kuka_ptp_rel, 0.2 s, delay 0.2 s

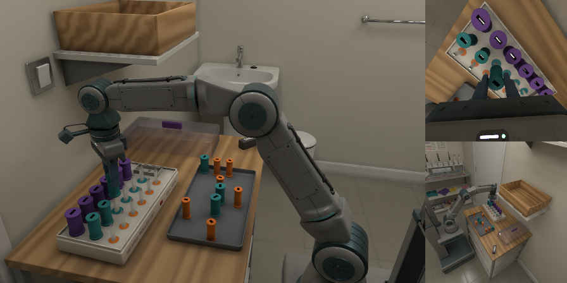R joints 11 30 12 67 -6 84 -48, 631 -36 970, -1 0 -100, 74 -67 -1, 31. Torso joints 335. Base. Camera 234 599 1450, 18 -87 -46, -98 -21 1

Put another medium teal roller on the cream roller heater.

PTP_REL {A1 0.05, A2 0.33, A3 -0.08, A4 2.37, A5 -0.07, A6 -2.67, A7 0.12}
GRIP(24.9)
